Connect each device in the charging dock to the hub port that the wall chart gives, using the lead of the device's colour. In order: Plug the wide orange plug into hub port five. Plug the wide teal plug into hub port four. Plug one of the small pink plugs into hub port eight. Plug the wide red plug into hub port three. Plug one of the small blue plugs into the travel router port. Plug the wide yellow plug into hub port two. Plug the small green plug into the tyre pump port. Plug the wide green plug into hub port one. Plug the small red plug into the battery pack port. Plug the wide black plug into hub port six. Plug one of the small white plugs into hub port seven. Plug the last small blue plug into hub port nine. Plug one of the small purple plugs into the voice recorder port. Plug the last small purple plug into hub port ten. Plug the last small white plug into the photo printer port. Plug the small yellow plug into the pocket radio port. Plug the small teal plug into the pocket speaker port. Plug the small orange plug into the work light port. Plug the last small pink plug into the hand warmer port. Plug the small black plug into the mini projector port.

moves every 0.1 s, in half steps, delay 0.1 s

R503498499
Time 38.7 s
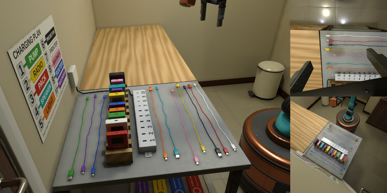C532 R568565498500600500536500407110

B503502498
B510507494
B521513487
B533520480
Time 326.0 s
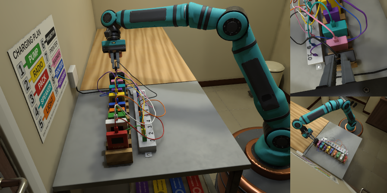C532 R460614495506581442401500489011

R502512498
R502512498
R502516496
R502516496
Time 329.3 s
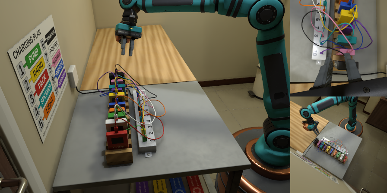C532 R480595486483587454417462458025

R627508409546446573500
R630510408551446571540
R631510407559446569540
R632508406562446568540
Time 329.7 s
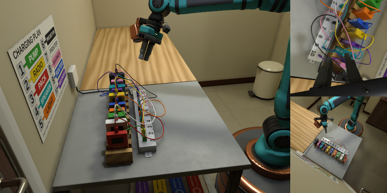C532 R496596474463586466447450431033

R634508407566448564540
R634506409569450561537
R625506415567456553500
R610504423561462548500
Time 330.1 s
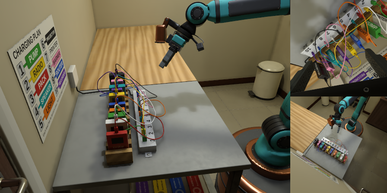C532 R516598460441578481486467406110

R585502441548470535500
R560500458534480524500
R535500476519488513500
hold
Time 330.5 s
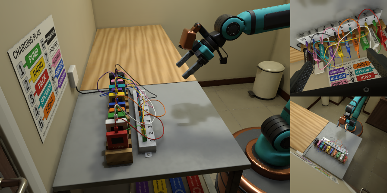C532 R532599449426567492509498400110

hold
hold
hold
hold
hold
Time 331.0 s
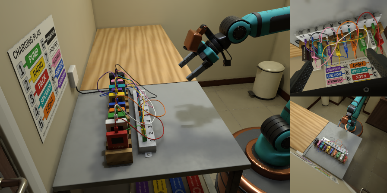C532 R533599448425566492511500401110

R502498502
hold
hold
R502498502
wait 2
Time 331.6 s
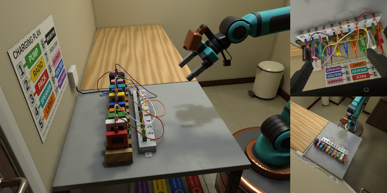C532 R533599448425566492511500401110

hold
hold
hold
hold
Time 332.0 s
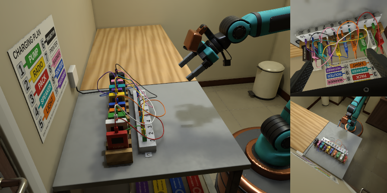C532 R533599448425566492511500401110

hold
hold
hold
hold
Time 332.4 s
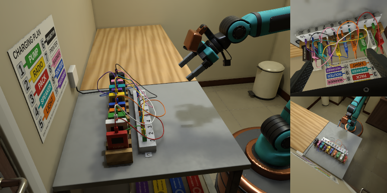C532 R533599448425566492511500401110

done
